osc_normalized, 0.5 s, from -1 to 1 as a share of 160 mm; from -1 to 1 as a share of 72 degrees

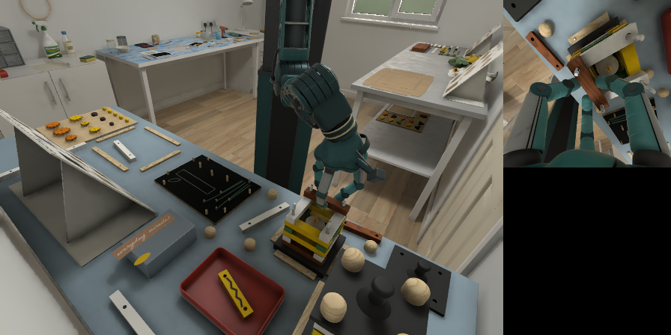R 446 154 123, 2 -1 -100, 9 -100 1, 25, tips 0 -20 152, 20 12 153, -17 10 151. Base. Camera 900 75 501, -80 -17 -58, -23 97 3

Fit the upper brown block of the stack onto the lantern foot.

[0.000, 0.000, 0.000, 0.000, 0.000, 0.000, 0.38, 0.000, -0.077, 0.006, 0.072, 0.046, 0.010, -0.067, 0.040, 0.012, 0.000, 0.000, 0.000]
